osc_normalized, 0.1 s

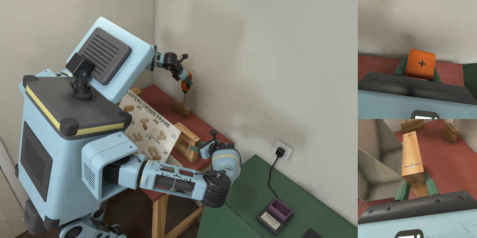R 512 -203 108, -1 87 -50, 100 1 0, 37. L 740 107 240, 64 -8 -77, -13 -99 0, 42. Base. Camera -239 -782 1072, 55 52 -65, 73 -67 8

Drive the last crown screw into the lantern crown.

[0.000, 0.000, 0.000, 0.000, 0.000, 0.000, 1.00, 0.004, -0.001, -0.023, 0.000, 0.000, 0.000, 0.42, 0.000, 0.000, 0.000]
